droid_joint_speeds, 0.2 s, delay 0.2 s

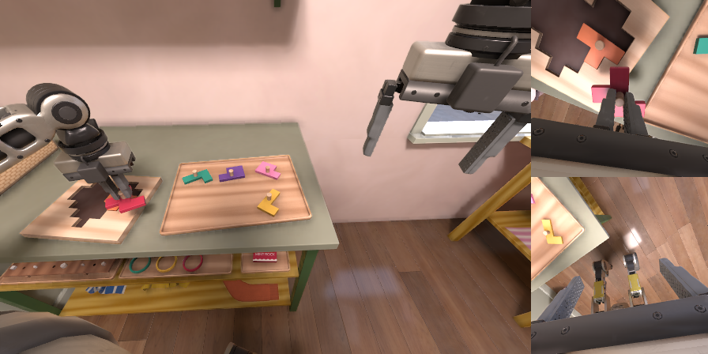R joints 119 32 -92 101 -63 98 -109, 391 -99 1093, 0 0 -100, 0 -100 0, 110. L joints -20 74 29 117 78 -104 53, 316 445 909, 2 3 -100, 56 -83 -2, 13. Torso joints 372. Base. Camera 119 26 1251, 70 23 -68, 31 -95 0

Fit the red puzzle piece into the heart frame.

[0.00, 0.00, 0.00, 0.00, 0.00, 0.00, 0.00, 0.00, -0.53, -0.18, 0.64, -0.29, -0.12, 0.04, 0.72, 0.91, -0.002, 0.000, 0.000, 0.00]
